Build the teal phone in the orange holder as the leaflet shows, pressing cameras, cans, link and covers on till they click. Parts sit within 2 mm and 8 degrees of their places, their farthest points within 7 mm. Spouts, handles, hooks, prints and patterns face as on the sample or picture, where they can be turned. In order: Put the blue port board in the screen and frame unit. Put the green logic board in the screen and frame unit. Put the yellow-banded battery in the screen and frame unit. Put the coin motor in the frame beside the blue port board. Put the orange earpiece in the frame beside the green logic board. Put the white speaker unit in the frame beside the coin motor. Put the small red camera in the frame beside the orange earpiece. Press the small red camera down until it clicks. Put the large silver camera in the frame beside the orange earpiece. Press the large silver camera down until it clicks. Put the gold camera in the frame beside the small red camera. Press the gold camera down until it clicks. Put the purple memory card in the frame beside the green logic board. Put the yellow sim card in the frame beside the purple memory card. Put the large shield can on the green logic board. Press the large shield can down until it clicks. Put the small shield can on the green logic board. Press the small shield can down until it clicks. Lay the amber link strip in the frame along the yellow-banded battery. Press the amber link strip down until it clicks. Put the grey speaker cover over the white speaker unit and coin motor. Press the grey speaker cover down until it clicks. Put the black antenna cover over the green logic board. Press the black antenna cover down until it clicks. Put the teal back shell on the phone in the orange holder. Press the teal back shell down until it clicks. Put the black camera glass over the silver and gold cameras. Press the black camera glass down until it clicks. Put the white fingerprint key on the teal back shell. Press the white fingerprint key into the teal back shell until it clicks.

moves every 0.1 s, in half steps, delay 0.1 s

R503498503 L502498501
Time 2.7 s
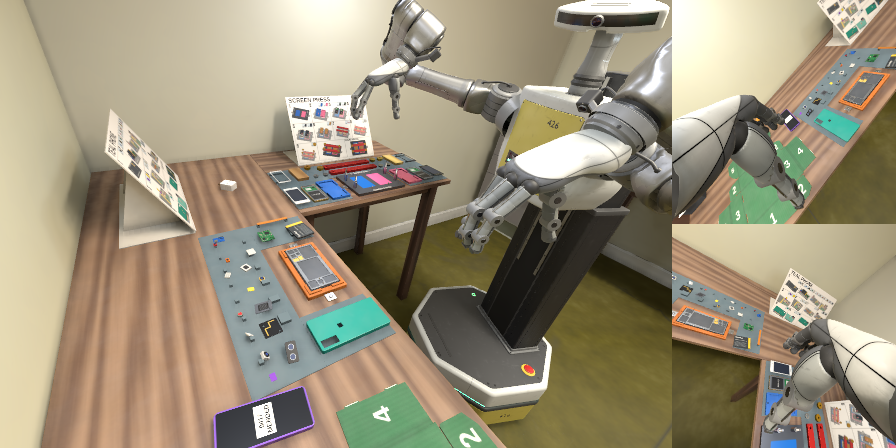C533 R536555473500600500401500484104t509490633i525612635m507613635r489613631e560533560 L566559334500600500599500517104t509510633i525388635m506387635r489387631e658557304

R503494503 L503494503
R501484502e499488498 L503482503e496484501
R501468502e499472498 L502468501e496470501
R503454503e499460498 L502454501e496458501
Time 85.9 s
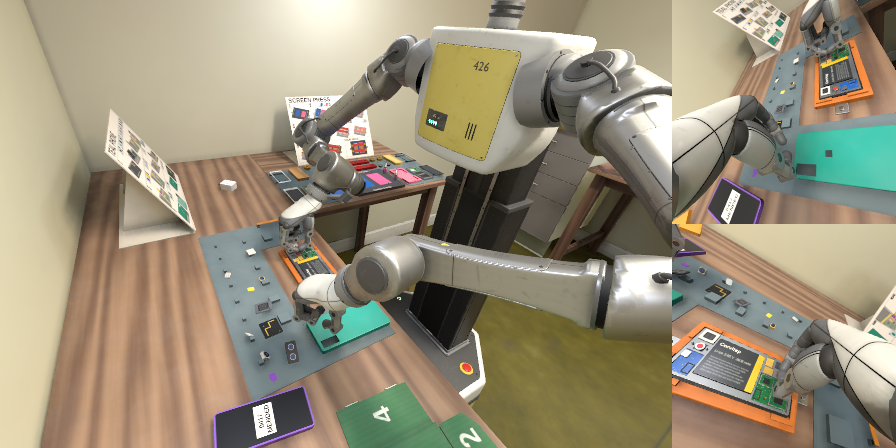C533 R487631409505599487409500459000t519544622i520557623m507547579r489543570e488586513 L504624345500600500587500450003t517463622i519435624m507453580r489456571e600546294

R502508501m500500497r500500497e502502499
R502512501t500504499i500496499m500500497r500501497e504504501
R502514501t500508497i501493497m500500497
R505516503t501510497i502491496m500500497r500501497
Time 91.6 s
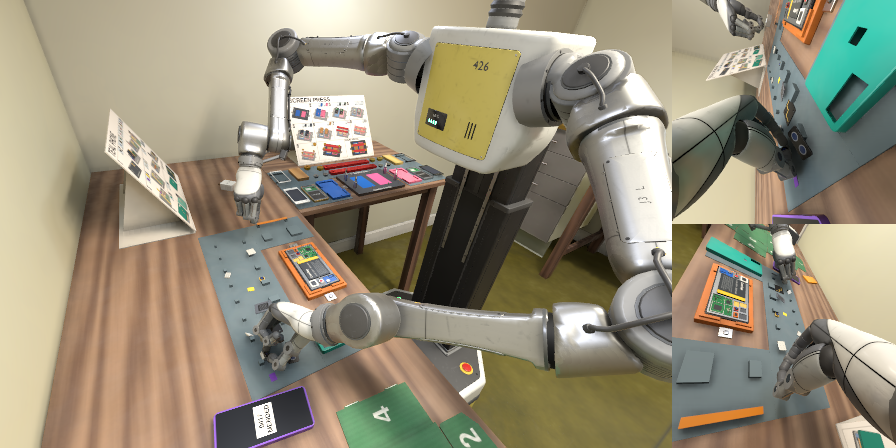C533 R454624431500600500500500400000t519544622i520557623m507547573r489545565e466524527 L481635334445579473556510418000t518461623i519437624m507453580r489456571e599566303

Li501503498m500500497r500500497
hold
Lm500500498r500499498
L502494501
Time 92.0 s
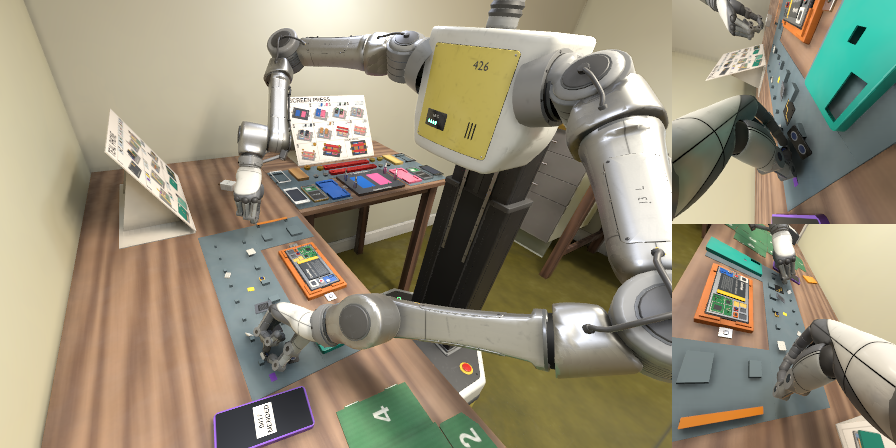C533 R454624431500600500500500400000t519544622i520557623m507547573r489545565e466524527 L481635334445579473556510418000t518462623i519437624m507453575r489456567e599566303

L505488503
L506476507501500498500
L503462512504500493500
L501462535508500485500
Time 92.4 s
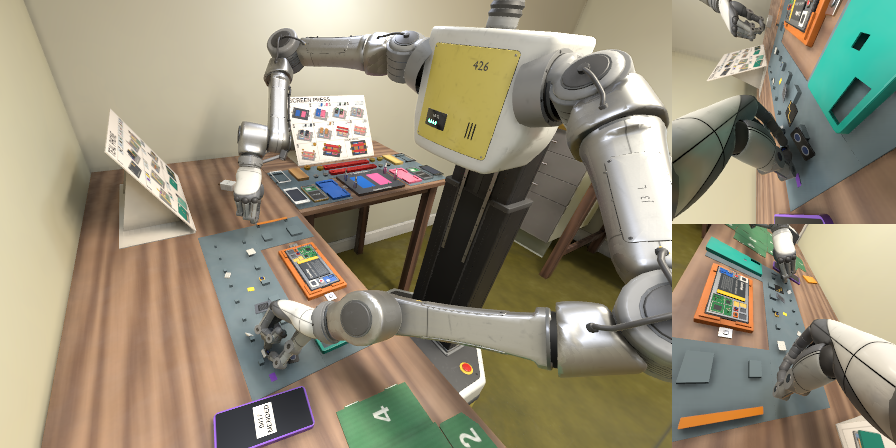C533 R454624431500600500500500400000t519544622i520557623m507547573r489545565e466524527 L481633335446580473556510418000t518462623i519437624m507453574r489455566e600565302

L500472566511500478500
L500484596514500475500
L499492608515500473500
L500496612517500470500
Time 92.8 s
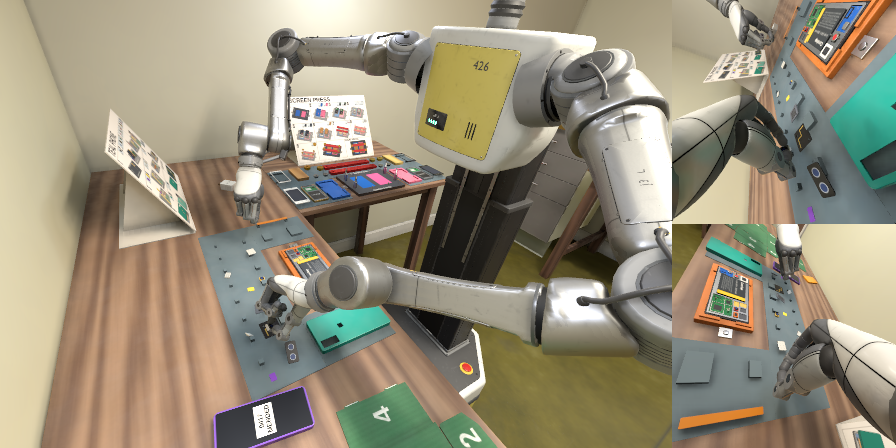C533 R454624431500600500500500400000t519544622i520557623m507547573r489545565e466524527 L482628347457588479557509418000t518462623i519437624m507453574r489455566e591557300

L500496612517502470500
L500496612517502472500
L500494612517500472500
L500496612517500470500
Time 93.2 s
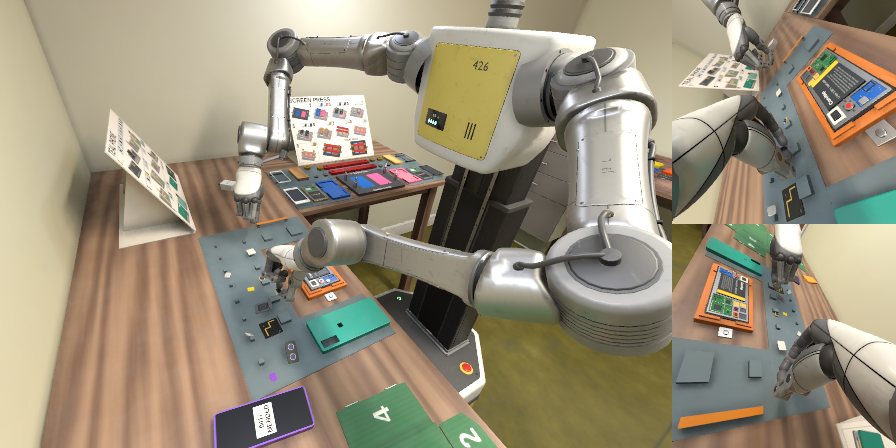C533 R454624431500600500500500400000t519544622i520557623m507547573r489545565e466524527 L482628371476596490558506419000t518462623i519437624m507453574r489455566e575555305

L500496612515500473500e415490547
Rt500503499 L499496608515502473500e420490549
L499498602516502475500e431496550
L501498585513500480500
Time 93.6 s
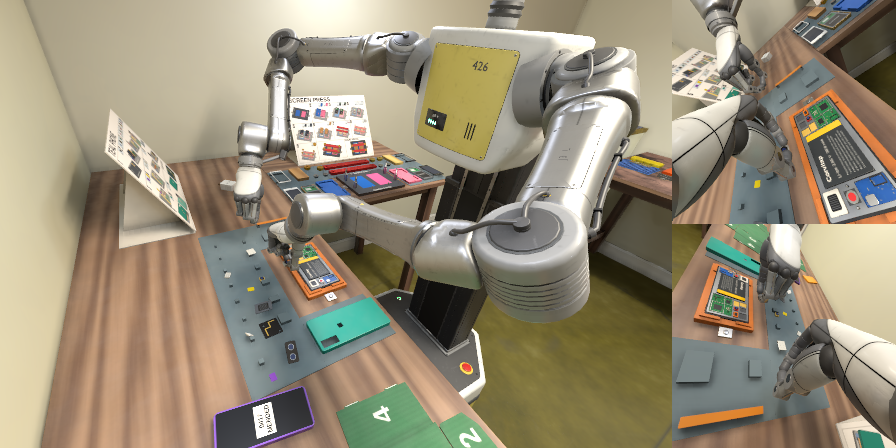C533 R454624431500600500500500400000t519544622i520557623m507547573r489545565e466524527 L482628395496600501559503420000t518462623i519437624m507453574r489455566e559554314

L503502562510500485500
L502508537507500490500
L501512518505500495500
L502510506501500498500
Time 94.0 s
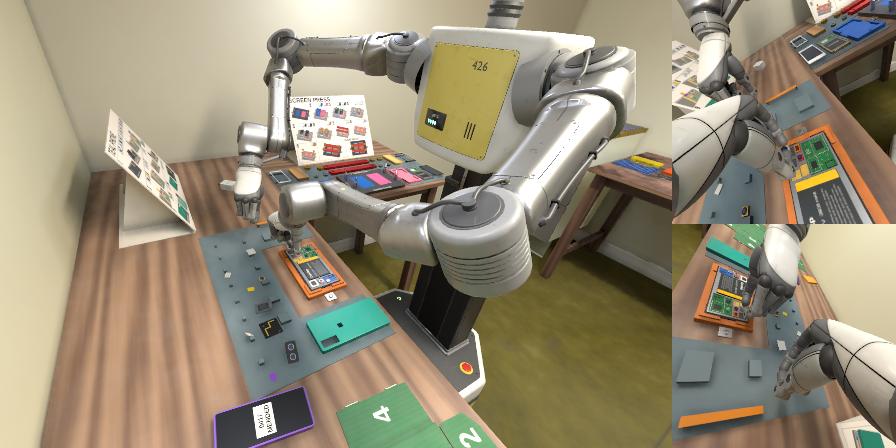C533 R454624431500600500500500400000t519544622i520557623m507547573r489545565e466524528 L482629409508599509559502420000t518462623i519437624m507453574r489455566e550555322

hold
L501500498500500500500
hold
hold
